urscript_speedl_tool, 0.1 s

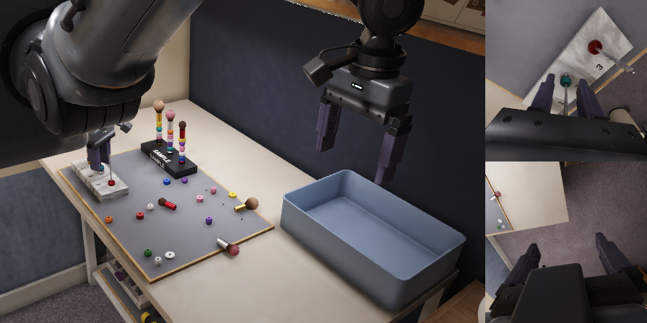R 176 306 573, 0 100 0, 63 0 -78, 94. L -361 719 1207, 0 100 0, -37 0 -93, 38. Base. Camera 792, 4 49 87, 100 -7 0

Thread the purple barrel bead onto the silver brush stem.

speedl(in_tool([0.000, 0.000, 0.000, 0.00, 0.00, 0.00]), a=5) # right
rq_move(0) # right
speedl(in_tool([0.065, 0.004, -0.194, 0.00, 0.00, 0.00]), a=5) # left
rq_move(152) # left
set_base([0.000, 0.000, 0.00])
